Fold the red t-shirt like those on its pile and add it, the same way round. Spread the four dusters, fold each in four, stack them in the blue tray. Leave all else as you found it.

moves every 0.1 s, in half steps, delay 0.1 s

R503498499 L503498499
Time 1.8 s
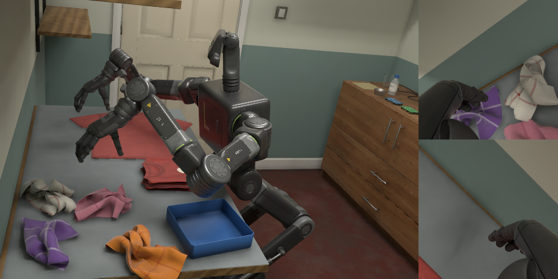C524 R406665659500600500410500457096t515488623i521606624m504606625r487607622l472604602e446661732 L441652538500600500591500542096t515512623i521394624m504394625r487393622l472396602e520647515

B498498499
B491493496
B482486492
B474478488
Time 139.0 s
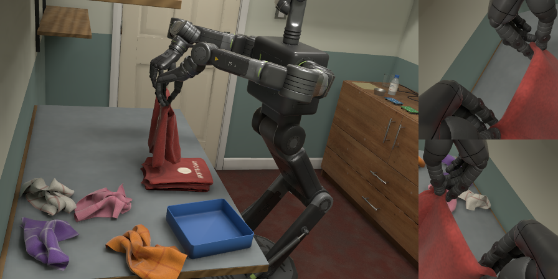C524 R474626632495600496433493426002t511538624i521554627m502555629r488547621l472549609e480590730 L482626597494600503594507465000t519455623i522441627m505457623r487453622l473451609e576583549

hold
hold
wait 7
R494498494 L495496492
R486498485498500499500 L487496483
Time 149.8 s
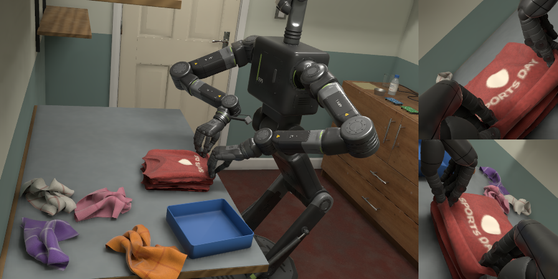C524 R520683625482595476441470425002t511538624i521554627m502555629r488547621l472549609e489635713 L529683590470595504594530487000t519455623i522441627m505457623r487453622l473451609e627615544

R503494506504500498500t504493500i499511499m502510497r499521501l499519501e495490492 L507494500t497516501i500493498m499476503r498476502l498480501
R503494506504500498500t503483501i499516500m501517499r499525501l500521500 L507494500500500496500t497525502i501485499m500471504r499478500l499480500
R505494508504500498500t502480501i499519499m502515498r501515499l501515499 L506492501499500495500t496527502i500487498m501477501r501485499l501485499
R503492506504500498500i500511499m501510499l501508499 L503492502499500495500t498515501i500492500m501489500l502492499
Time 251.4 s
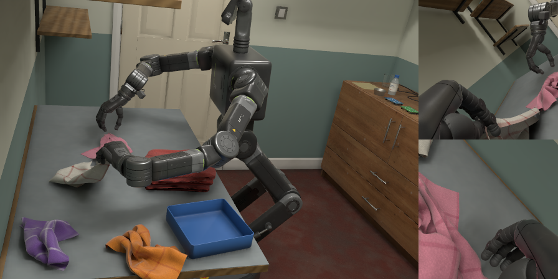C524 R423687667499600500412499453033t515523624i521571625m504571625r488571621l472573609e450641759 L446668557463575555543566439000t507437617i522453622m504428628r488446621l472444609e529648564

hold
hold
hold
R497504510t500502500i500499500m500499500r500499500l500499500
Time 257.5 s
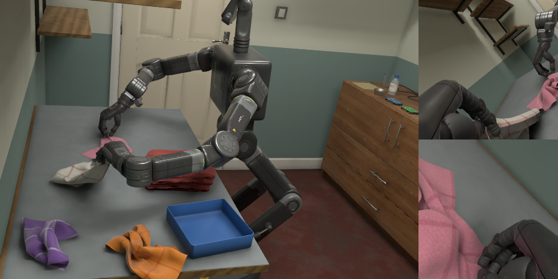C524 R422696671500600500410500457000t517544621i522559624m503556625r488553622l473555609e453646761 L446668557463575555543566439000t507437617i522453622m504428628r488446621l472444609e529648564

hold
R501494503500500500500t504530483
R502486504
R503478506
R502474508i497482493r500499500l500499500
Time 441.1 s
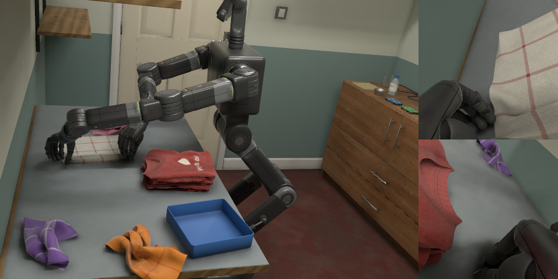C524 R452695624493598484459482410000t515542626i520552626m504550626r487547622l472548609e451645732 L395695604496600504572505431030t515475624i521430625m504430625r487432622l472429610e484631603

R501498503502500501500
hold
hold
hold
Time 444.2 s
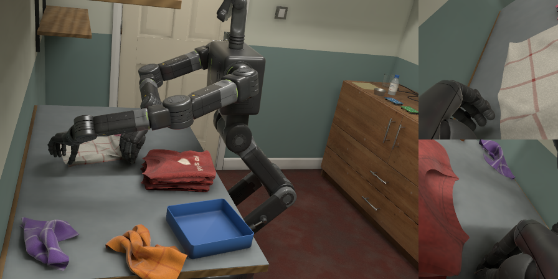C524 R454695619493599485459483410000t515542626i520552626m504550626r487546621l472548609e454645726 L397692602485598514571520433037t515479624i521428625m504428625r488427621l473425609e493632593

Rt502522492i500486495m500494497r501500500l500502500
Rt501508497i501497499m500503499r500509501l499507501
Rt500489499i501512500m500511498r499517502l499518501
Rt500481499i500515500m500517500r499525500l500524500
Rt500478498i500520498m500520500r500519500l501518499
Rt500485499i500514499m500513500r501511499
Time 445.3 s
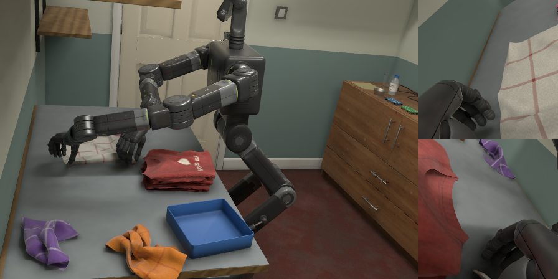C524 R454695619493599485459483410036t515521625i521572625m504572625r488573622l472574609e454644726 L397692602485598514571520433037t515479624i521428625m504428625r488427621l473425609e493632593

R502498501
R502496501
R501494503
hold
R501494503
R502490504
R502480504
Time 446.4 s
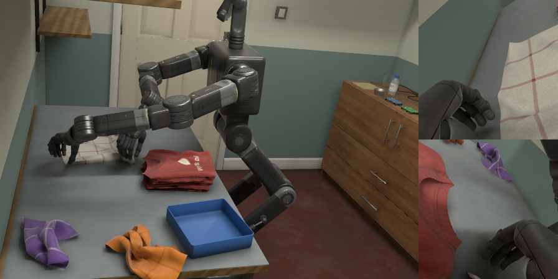C524 R454690620493599484459483410036t515521625i521572625m504572625r488573622l472574609e452642727 L397692602485598514571520433037t515479624i521428625m504428625r488427621l473425609e493632593

R500464516500506500500e490480508
R500468519500510500500e490482508
R502468524500514500500
R502468532500514500500
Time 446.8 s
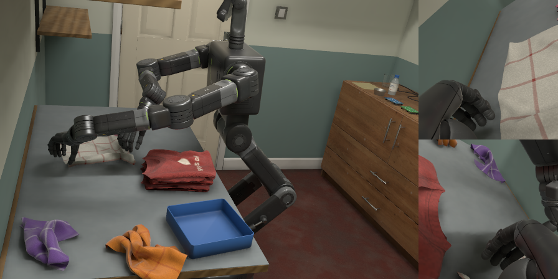C524 R454683623492598485455483412036t515522625i521572625m504572625r488573622l472574609e450638730 L397692602485598514571521433037t515479624i521428625m504428625r488427621l473425609e493632593

R503470534500514500500
R504474537500514500500
R505476538500516500500
R506478541500514500500
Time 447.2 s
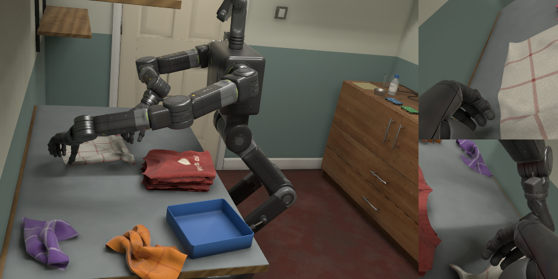C524 R454677630490598485446482418036t515522625i521572625m504572625r488573622l472574609e448637734 L397692602485598514571520433037t515479624i521428625m504428625r488427621l473425609e493632593

R505480543500514500500
R505484543500512500500
R506486541500512500500e492492521
R505490538500510500500
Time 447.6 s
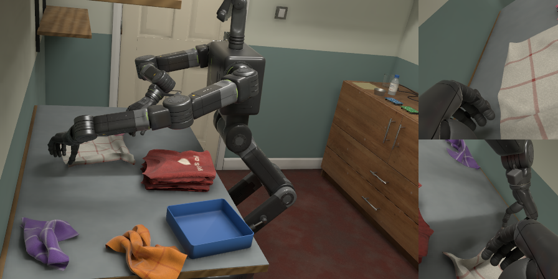C524 R455674638489598486438482423036t515522625i521572625m504572625r488573622l472574609e447637739 L397692602485598514571520433037t515479624i521428625m504428625r488427621l473425609e493632593

R503492530500508500500
R503496518
hold
hold
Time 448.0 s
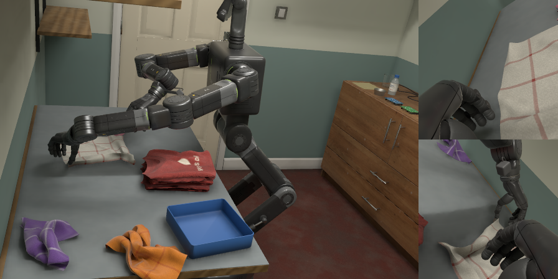C524 R455673643488598486435482426036t515522625i521572625m504572625r488573622l472574609e446636741 L397692602485598514571520433037t515479624i521428625m504428625r488427621l473425609e493632593

hold
L501498503502496501500
L501500503502492504500
L499500502502490504500
L499500502502488504500
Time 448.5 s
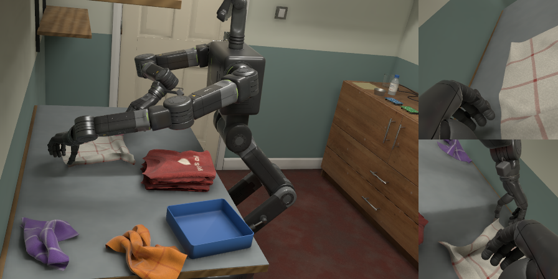C524 R455673643489598486435482426036t515522625i521572625m504572625r488573622l472574609e446636741 L397692602483597515573522436037t515479624i521428625m504428625r488427621l473425609e494633592

L499500502502488504500
L499502502502488504500
L498500503504490505500
L499500502504490505500
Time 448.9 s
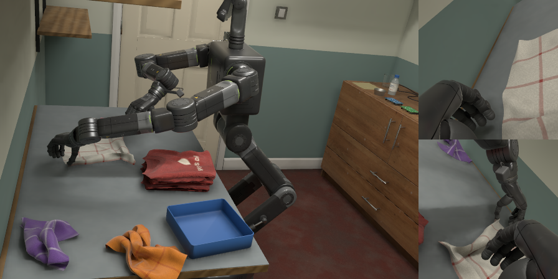C524 R455673643489598486435482426036t515522625i521572625m504572625r488573622l472574609e446636741 L396693602480597515577525441037t515479624i521428625m504428625r488427621l473425609e496633590

L499500502502490504500
L501500503502490504500
L501500503
hold
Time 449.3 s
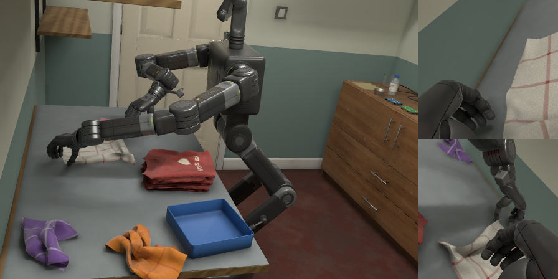C524 R455673643489598486435482426036t515522625i521572625m504572625r488573622l472574609e446636741 L396694602476596516581529448037t515479624i521428625m504428625r488427621l473425609e499634588

hold
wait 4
L501498503
L501500503
hold
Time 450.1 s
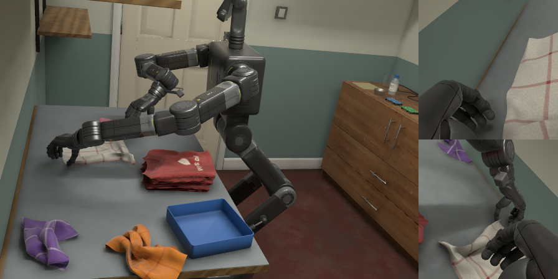C524 R455673643489598486435482426036t515522625i521572625m504572625r488573622l472574609e446636741 L395694602476596516581529448037t515479624i521428625m504428625r488427621l473425609e499635588

L501500503
Lt500500501
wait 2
L501500498
L499502495
L497500489499498502500t499500500
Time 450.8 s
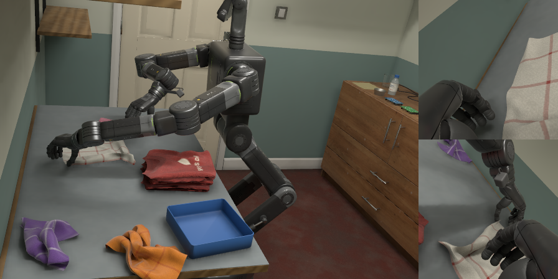C524 R455673643489598486435482426036t515522625i521572625m504572625r488573622l472574609e446636741 L395694601476596516581529448036t516478625i521428625m504428625r488427621l473425609e498635589

L496502486
L498502485t497501500
L496500486
L496502486t496503500
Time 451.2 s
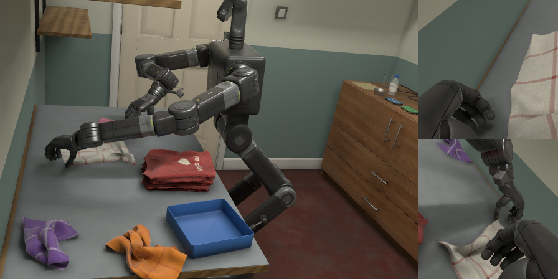C524 R455673643489598486435482426036t515522625i521572625m504572625r488573622l472574609e446636741 L394694599476596515581529449034t517477624i521428625m504428625r488427621l473425609e497635590

L496502486t496503500
L496502486
L496502486t496504500
L496502486t496505500
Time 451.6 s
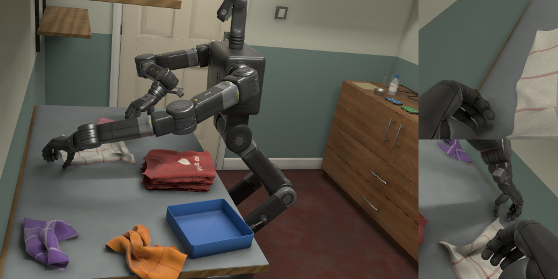C524 R455673643488598486435482426036t515522625i521572625m504572625r488573622l472574609e446636741 L393694596475596516581529449034t516476624i521428625m504428625r488427621l473425609e495636592

L498502485
L499502490
Lt496506501
hold
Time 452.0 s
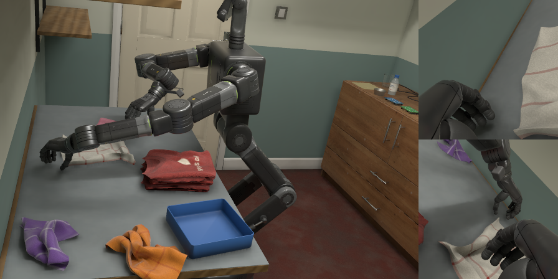C524 R455673643488598486435482426036t515522625i521572625m504572625r488573622l472574609e446636741 L392694593476596516581529449034t516477624i521428625m504428625r488427621l473425609e492637595

hold
R500498504 L501490498t495514500i500494500m500494500r500494500l500494500
R500496507 L503480499t495522499i500488500m500488500r500488500l500491500
R501496510 L503470499t497522499
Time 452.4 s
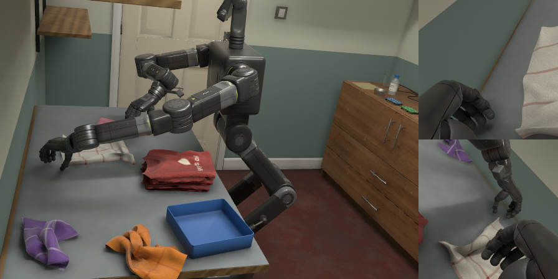C524 R455673643489598486435482426036t515522625i521572625m504572625r488573622l472574609e446636741 L392693593476596515581529449045t512484624i521424625m504425625r488424621l473422609e492636595

R499494513 L502466504t502506500l501496500
R495496516501504498500 L506470506500502500500t504496500l500497500
R490498517503508499500 L509478508t504492500l500497500
R483498518503510499500 L514482511499502497500t502495500
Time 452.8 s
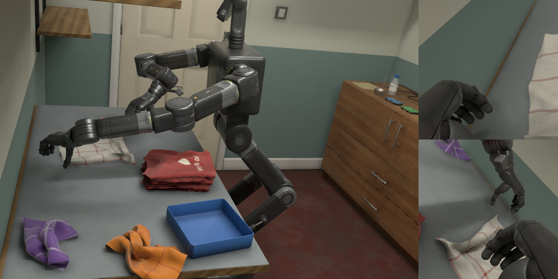C524 R454672646489599488433483428036t515522625i521572625m504572625r488573622l472574609e446636743 L393688593476596516581529448062t514493624i521416625m504416625r488415621l473414609e495633591

R474498520502510497500 L521482515
R468500523502512497500 L532484521497502498500
R462500524504512498500 L540486526
R457500526504514498500 L547486530499502497500e547476463
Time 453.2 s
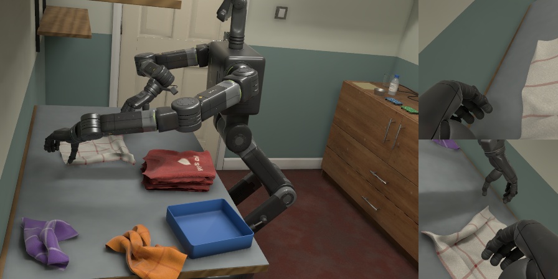C524 R448673650490599490427486433036t515522625i521572625m504572625r488573622l472574609e445636746 L398685597477596514581527447060t515491624i521416625m504416625r488415621l473413609e502630584

R452500525502514497500 L551488532499502497500
R453502524502514497500 L550490534499504497500
R453502524504512498500e496490514 L550494534499504497500
R456502520504514498500 L544494531499502497500
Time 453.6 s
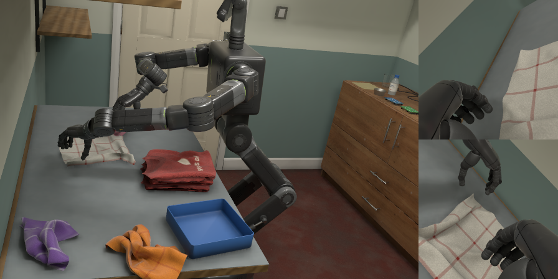C524 R438673654492599494421489440036t515522625i521572625m504572625r488573622l472574609e444635750 L408684603479597514580525445060t515491624i521416625m504416625r488415621l473413609e511626578

R457502518502514497500 L540496531498502496500
R461504519502514497500 L536498530
R461504519501514498500 L534500529499502497500
R463506515501514498500 L534500529499504497500
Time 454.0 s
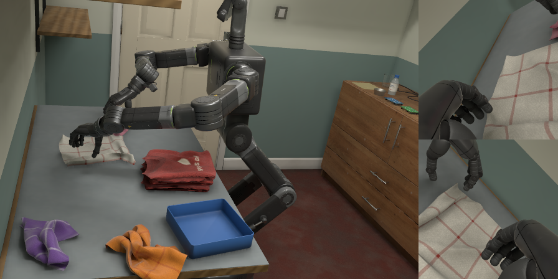C524 R430674658493600496415492448036t515522625i521572625m504572625r488573621l472574609e444635752 L416684608481597513580523444060t515491624i521416625m504416625r488415621l473413609e517623575

R464506514502514497500 L532498528
R465506512502514497500 L529502529498502496500e510484494
R466506510501512498500 L528504528e509484496
R469506509501512498500 L525502529498502499500e506488497
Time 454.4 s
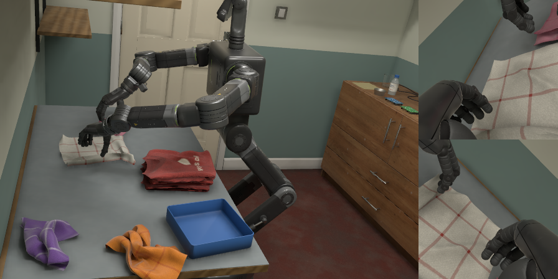C524 R422676660495600498410495456036t515522625i521572625m504572625r488573622l472574609e444635752 L422685614483598512580521443060t515491624i521416625m504416625r488415621l473413609e520620574

R471504510501510498500 L524502526498502499500
R474506508501510498500 L522504522499502497500
R477502507501508498500 L518502520
R488502505
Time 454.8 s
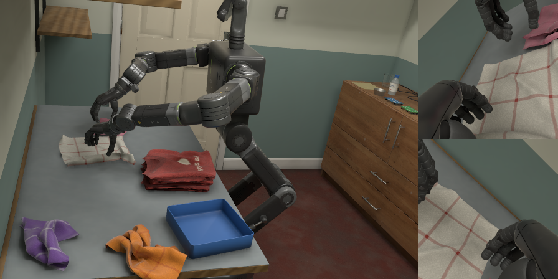C524 R417678662497600499407497462036t515522625i521572625m504572625r488573622l472574609e444635751 L426686618485598512579519442060t515491624i521416625m504416625r488415621l473413609e521619573

R496498502500502500500 L506498506
R501498503
hold
hold
L494498503
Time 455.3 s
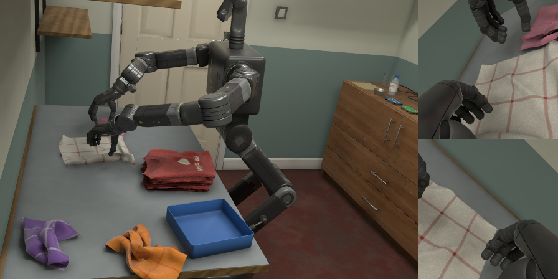C524 R416678662497600499407497463036t515522625i521572625m504572625r488573622l472574609e444635751 L427686618485598512579519442060t515491624i521416625m504416625r488415621l473413609e522619573

L488498505
L484498507498500499500
L483500506
L484500507
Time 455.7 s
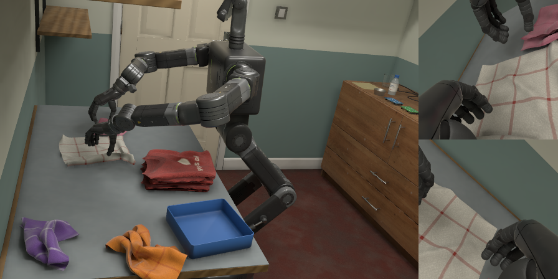C524 R416678662497600499407497463036t515522625i521572625m504572625r488573622l472574609e444635751 L425686619485598512579519442060t515491624i521416625m504416625r488415621l473413609e519619574

L485502510
L488504512499500502500
L491506515
L493510517
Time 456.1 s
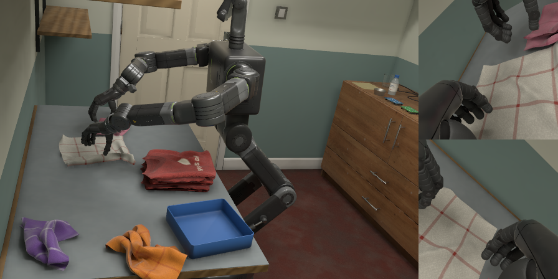C524 R416678662497600499407497463036t515522625i521572625m504572625r488573622l472574609e444635751 L421687621485598511579519442060t515491624i521416625m504416625r488415621l473413609e515620576

L493512517
L493512517
L493512517
L494510515
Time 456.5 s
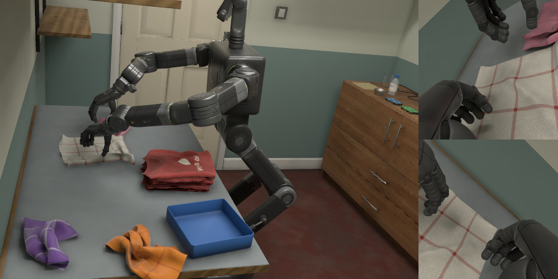C524 R416678662497600499407497463036t515522625i521572625m504572625r488573622l472574609e444635751 L419690623485598511579519442060t515491624i521416625m504416625r488415621l473413609e512621577

L496510514
L496508511
L498508508
L499504506
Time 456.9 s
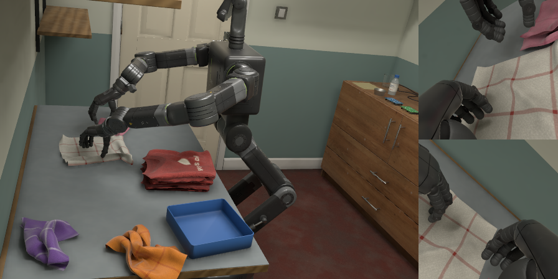C524 R416678662497600499407497463036t515522625i521572625m504572625r488573622l472574609e444635751 L418693626485598511579519442060t515491624i521416625m504416625r488415621l473413609e511622578

hold
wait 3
L501498503
L501500503
L501502503
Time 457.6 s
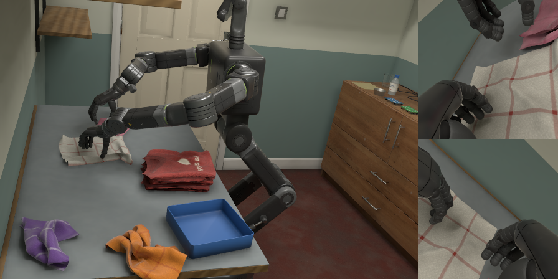C524 R416678662497600499407497463036t515522625i521572625m504572625r488573622l472574609e444635751 L418693626485598511579519442060t515491624i521416625m504416625r488415621l473413609e510623578

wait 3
L501500503
hold
L504500498t500499501
L507502492
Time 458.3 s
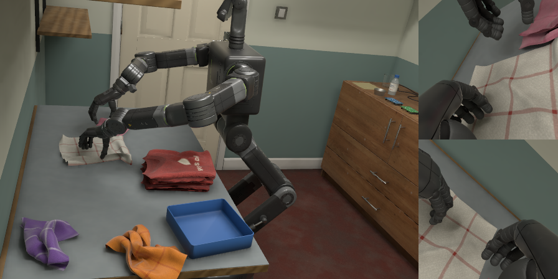C524 R416678662497600499407497463036t515522625i521572625m504572625r488573622l472574609e444635751 L418694626485598511579519442060t515491624i521416625m504416625r488415621l473413609e510623578

R502498501 L508502491
L509502489
L510504487t498504500
L508504486
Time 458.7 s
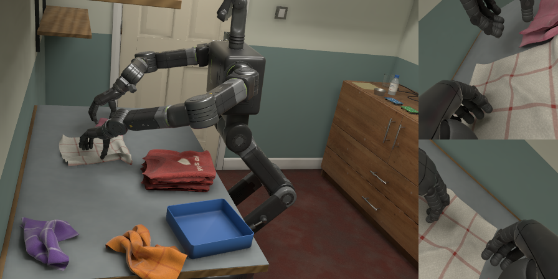C524 R416678662497600499407497463036t515522625i521572625m504572625r488573622l472574609e444635751 L419694624484598511579519442056t517486625i521416625m504416625r488415621l473413609e512624578

L510504487t497506499
L510504487t497508499
L510504487
L510504487t497509500
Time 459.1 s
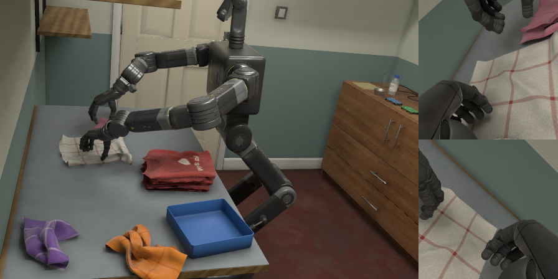C524 R416678662497600499407497463036t515522625i521572625m504572625r488573622l472574609e444635751 L420694621484598511579519442057t516487624i521416625m504416625r488415621l473413609e514624577

L510504487t497509500
L511504486t497510500
L511506486t497510500
L511506486t497510500
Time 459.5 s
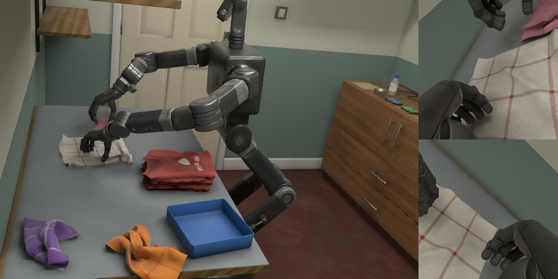C524 R416678662497600499407497463036t515522625i521572625m504572625r488573621l472574609e444635751 L421694619484598511579519442058t515489624i521416625m504416625r488415621l473413609e516625576

L511506486
L511506486t497510500
Lt497511499
hold
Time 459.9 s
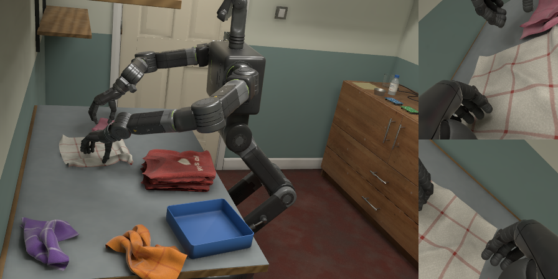C524 R416678662497600499407497463036t515522625i521572625m504572625r488573621l472574609e444635751 L422694617484598511579519442058t515489624i521416625m504416625r488415621l473413609e517625575

hold
Lt497511499
Lt497512500
R508498498499498502500
R518498492498496503500
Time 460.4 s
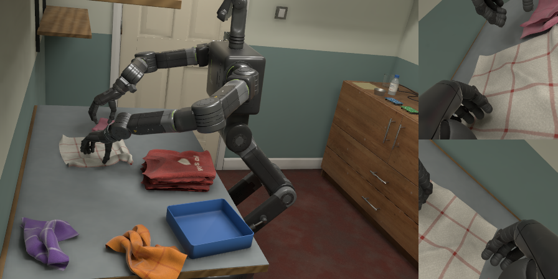C524 R416678662497600499407496463036t515522625i521572625m504572625r488573622l472574609e444635751 L422694617484598511579519442060t515491625i521416625m504416625r488415621l473413609e517625575

R526498487497494505500
R531498483496494507500e500500493
R535500481496494507500e501500491
R538500478496492507500 Lt498510499
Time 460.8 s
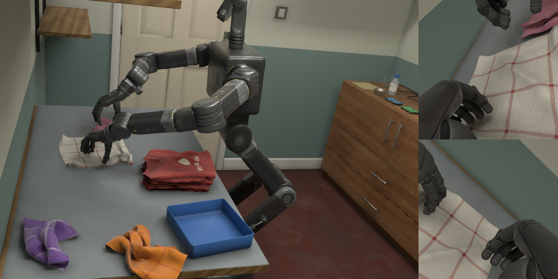C524 R422678658492600496409492459036t515522625i521572625m504572625r488573622l472574609e444636750 L422694617484598511579519442061t514491625i521416625m504416625r488415621l473413609e517625575

R539502477496492507500
R539504477495490509500
R539506474495490509500
R538506471495490509500
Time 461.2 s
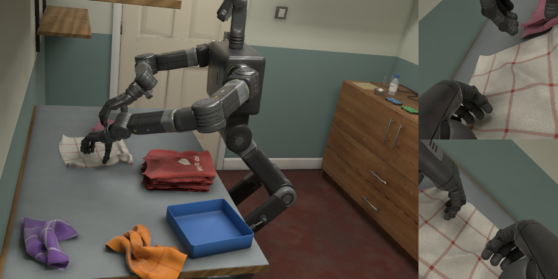C524 R428679654488599493412486454036t515522625i521572625m504572625r488573622l472574609e445637747 L422694617484598511579519442061t515491625i521416625m504416625r488415621l473413609e517625575

R537506469494490510500
R533506468494490510500 Lt498509498
R531508467494490510500e508506475
R528508465495492509500
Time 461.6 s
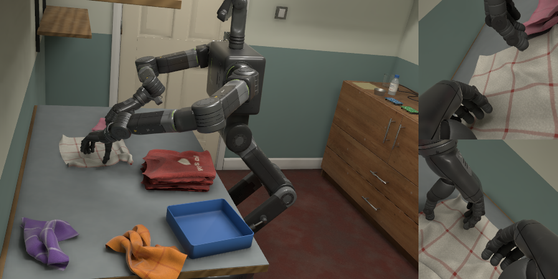C524 R435680647482598488417478449036t515522625i521572625m504572625r488573622l472574609e447640743 L422694617485598511579519442061t515491624i521416625m504416625r488415621l473413609e517625575

R525510461496494507500 L504506498
R523514460498496503500 Lt499508500
R522516459 Lt499507500
R521518461 Lt499506500
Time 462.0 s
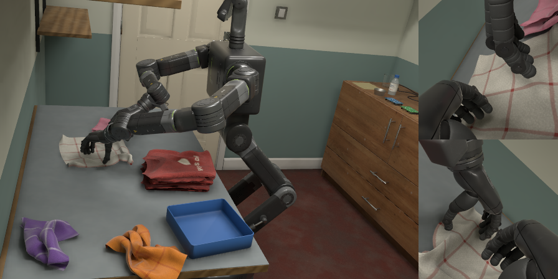C524 R440684637478597486420474446036t515522625i521572625m504572625r488573622l472574609e450643734 L422694617485598511579519442060t515491623i521416625m504416625r488415621l473413609e517625575

R519520465 Lt499505499
R516522470e515506467
R510520476 Lt499505500
R507520481 Lt499504500
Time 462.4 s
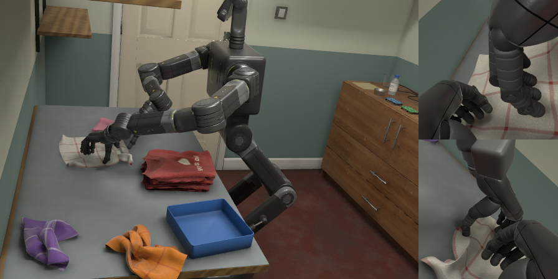C524 R443688630478597486420474446036t515522625i521572625m504572625r488573622l472574609e453644728 L422694616485598511579519442060t516490623i521416625m504416625r488415621l473413609e517625575

R504520486 Lt499503500
R497522489e513520489 Lt499502500
R495518492e513520494
R498508496 Lt499502500
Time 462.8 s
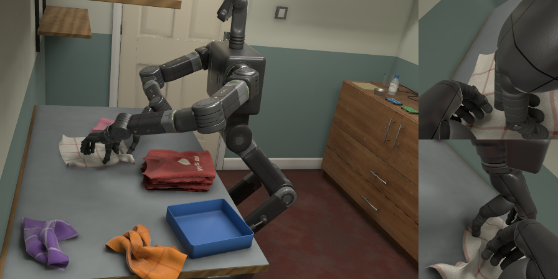C524 R443693627479597486420474446036t515522625i521572625m504572625r488573622l472574609e455647726 L422694616485598511579519442059t516490623i521416625m504416625r488415621l473413609e517625575

Lt499501500
hold
Lt499501501
hold
R499500502
Lt498501501
R499502502
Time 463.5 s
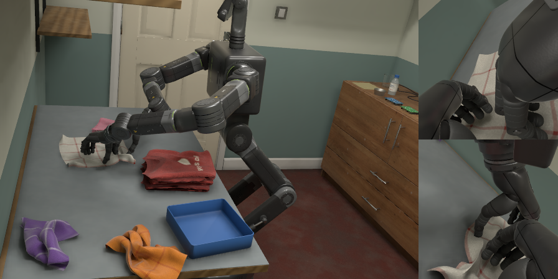C524 R442694627478597485420474446036t515522625i521572625m504572625r488573622l472574609e456648725 L422694616485598511579519442058t516489623i521416625m504416625r488415621l473413609e517625575

R502502501
R502502501
R500502500 Lt498502500
Rt500499500
